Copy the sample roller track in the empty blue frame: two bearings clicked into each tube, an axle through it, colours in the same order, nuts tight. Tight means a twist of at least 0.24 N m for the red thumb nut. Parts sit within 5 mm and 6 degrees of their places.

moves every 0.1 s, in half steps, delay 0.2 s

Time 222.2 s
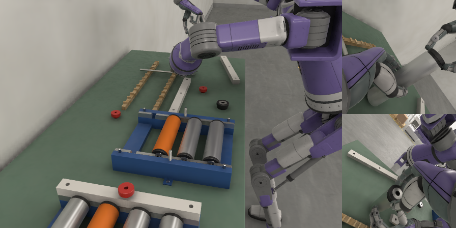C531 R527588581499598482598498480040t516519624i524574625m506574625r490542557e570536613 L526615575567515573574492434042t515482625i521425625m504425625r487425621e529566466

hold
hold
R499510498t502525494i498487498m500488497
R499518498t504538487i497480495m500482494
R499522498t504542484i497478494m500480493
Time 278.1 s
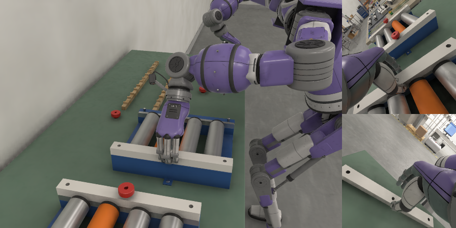C531 R575622587500600501600500504043t515518624i521576625m504576625r488577622e594549633 L502619396502600500524500597025t515474624i521434626m504434626r487434621e577557394

R502520499 Lt500495499i500503499m500501500r500501500
R502528499 Lt500501500i500499500m500499500r500499500
R500530500497500499500 Lt500501500i500499500m500499500r500499500
R500530500 Lt500502500i500498500m500498500r500498500
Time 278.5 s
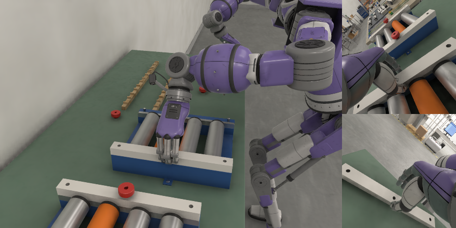C531 R575624587500600501600500504043t515518624i521576625m504576625r488577622e594550633 L502619396502600500524500597026t515474625i521434626m504433626r488434622e577557394

R502526499500500500500t500503500i500498500m500497500r500497500 Lt500502500i500498500m500497500r500497500
R500522500i500499500m500499500r500496500 Lt500505500i500493500m500494500r500494500
R500516500t501509499i500496500m500497500 Lt500505500m500494500r500493500
R500508500t500501500i499500500m500499500 Lr500495500
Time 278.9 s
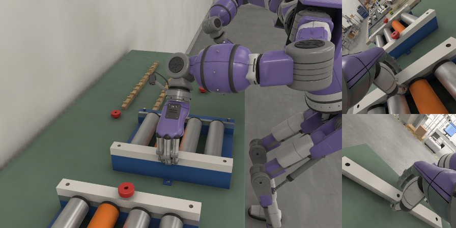C531 R575631587500600500600500504042t515518624i521575625m504575625r488576622e592553632 L502619396502600500524500597030t515477625i521431626m504431626r488432622e577557394

Rt500507499i500496499m500497499 Lt500501500
Rt499498500i500499500m500499500
Li500501500
Rt500496501i500501501
Rt500503500i500497500m500496500r500495500
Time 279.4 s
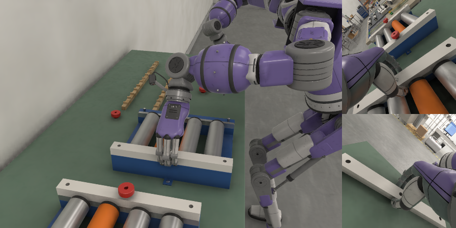C531 R575633587500600500600500504032t515525624i521571625m504572625r488573622e592554632 L502619396502600500524500597041t515481625i521425626m504425626r487425622e577557394

Rt500504500i500495500m500495500r500494500 Lm500501500
Rt500505500i500495500m500495500r500494500
Rt500504500i500496500m500495500r500494500
Rt500501500i500499500m500499500r500499500
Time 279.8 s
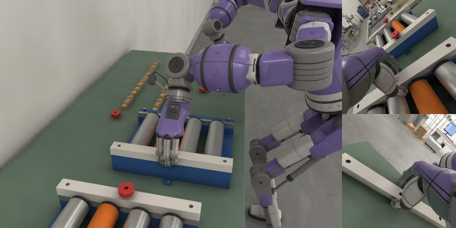C531 R575633587500600500600500504030t515524624i521569625m504569625r488569622e592554632 L502619396502600500524500597040t515481625i521426626m504425626r487425622e577557394

Rt501508498i500496499m500498499r500498499
Rt501516496i500493498m500497498r500497499
Rt502519494i500491497m500495498
Rt501518495
Rt501518495i499490497m500494498
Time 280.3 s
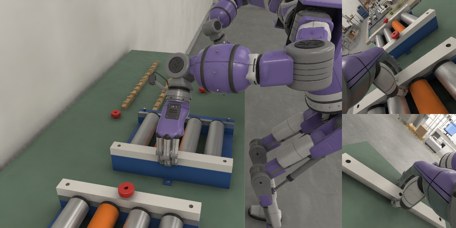C531 R575633587500600500600500504026t515526624i521567625m504567625r487566622e592554632 L502619396502600500524500597040t515481625i521426626m504426626r487425622e577557394

Rr500496499
hold
hold
L500482500
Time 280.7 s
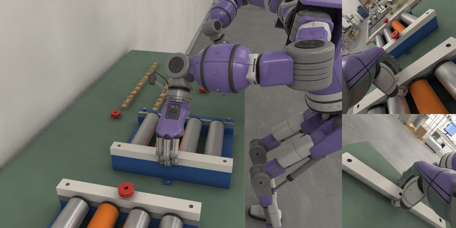C531 R575633587500600500600500504025t515527624i521567625m504566625r487566622e592554632 L502619396502600500524500597040t515481625i521426626m504426626r487425622e577557394

L500462500
L500450500
L500448500
L500468500
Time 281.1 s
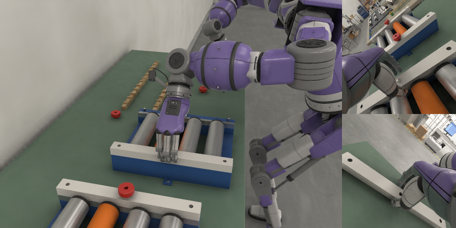C531 R575633587500600500600500504025t515527624i520567625m504566625r487566622e592554632 L502615396502600500524500597040t515481625i521426626m504426626r487425622e578557394

L500490500
hold
hold
Lt500501500i500498500m500499500
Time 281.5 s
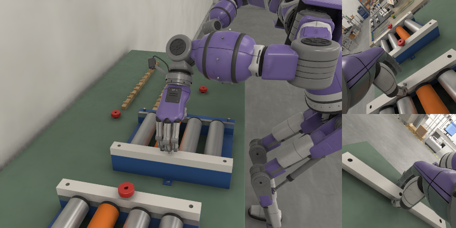C531 R575633587500600500600500504025t516527624i520567625m504566625r487566622e592554632 L502608396502600500524500597040t515481625i521426626m504426626r487425622e578556394

Lt500507501i501491501m501495500r500506498
Rt499518495r501496499 Lt500518501i501480501m501484501r501520487
Lt500526499i502474498m502475500r502534464
Lt500524497i502482498m502475499r502528455
Li501488497m502483498r502513464
Li501495499r501502483
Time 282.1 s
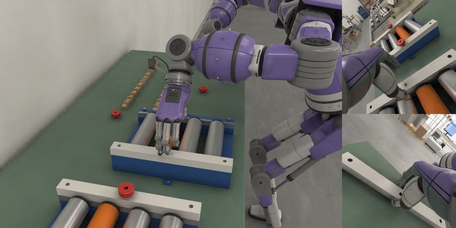C531 R575633587500600500600500504025t515527624i520567625m504566625r487566622e592554632 L502608396502600500524500597075t515498626i522406627m505410627r489448606e578556394

Lr501501494
Lr500499496
Lr500498496
L491500515500502500500t500489501i500508501m500507500
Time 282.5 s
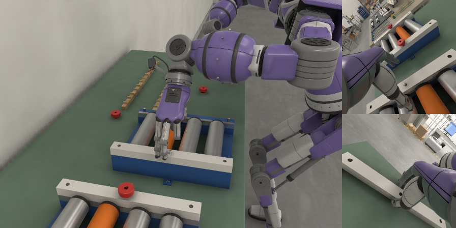C531 R575633587500600500600500504025t515527624i520567625m504566625r488566622e592554632 L502608396502600500524500597096t515512623i524394624m507393625r491462569e578556394

L475502539500504500500t500483501i500512501m500512500
L458504565500506500500t500484501i500512500m500513500
L445506586500510500500t500486501i500511500m500513501e430486534
R500500500 L437510598501512502500t500487500i500512500m500513500e421488549
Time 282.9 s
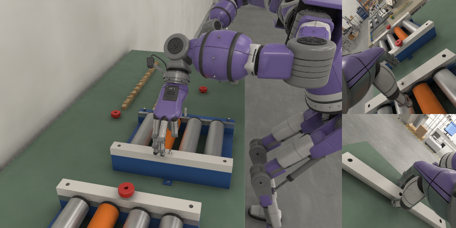C531 R575633587500600500600500504025t515526624i520567625m504566625r488565622e592554632 L500608400502600500525500597086t515502624i524402626m507400625r490459566e575555395

L432510602501510502500t500490500i500512500m500512500
L435516603500510500500t500497500i500505500m500507500
L436516601501512502500t500498500i500505500m500505500
L434518602501512502500t500499500i500501500m500501500
